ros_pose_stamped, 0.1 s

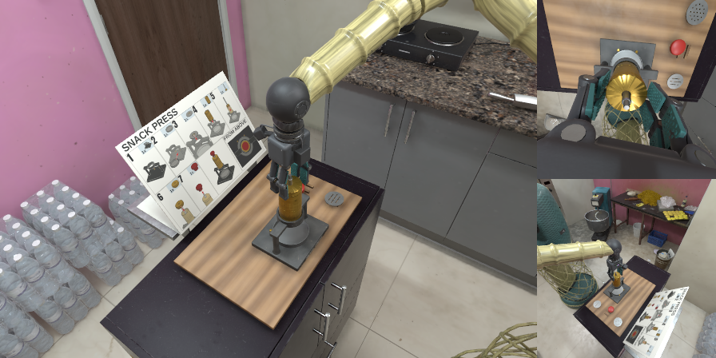R 736 -238 256, 0 0 -100, -55 -83 0, 57. Camera 612 356 901, 20 -66 -72, -97 -23 -5
pose: {position: {x: 0.7363, y: -0.2384, z: 0.2563}, orientation: {x: 0.958, y: -0.288, z: 0.002, w: 0.002}}
gripper: {position: 0.0566}

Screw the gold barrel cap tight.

pose: {position: {x: 0.7351, y: -0.2378, z: 0.2559}, orientation: {x: 0.868, y: -0.497, z: -0.001, w: -0.004}}
gripper: {position: 0.0459}
